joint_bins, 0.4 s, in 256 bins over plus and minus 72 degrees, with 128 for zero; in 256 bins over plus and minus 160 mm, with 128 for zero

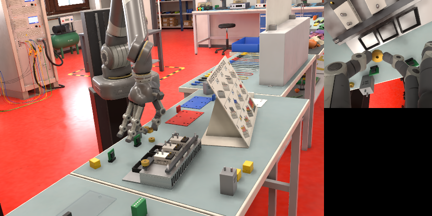R joints -14 23 -23 116 0 51 49, 533 -47 119, 1 0 -100, 19 -98 0, 19, tips 0 -24 175, 30 102 174, 0 19 177, -30 104 173. Torso joints 724. Base. Camera 1642 -448 606, -87 36 -34, 41 91 -8

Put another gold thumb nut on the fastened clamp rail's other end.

108 128 127 129 129 127 164 8 128 128 128 128 128 128 128 128 128 128 128 128 128 128 128 128
